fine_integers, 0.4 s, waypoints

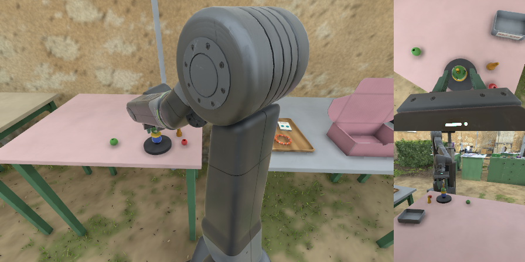R 373 417 101, 34 44 -83, 80 -60 0, 49. Base. Camera -89 35 510, 74 31 -59, 39 -92 0
37322,41744,10067,-24900,-12345,-7571,4939,0,0,0

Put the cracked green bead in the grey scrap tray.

37703,42286,9110,-24878,-12443,-7531,3039,-12,13,0
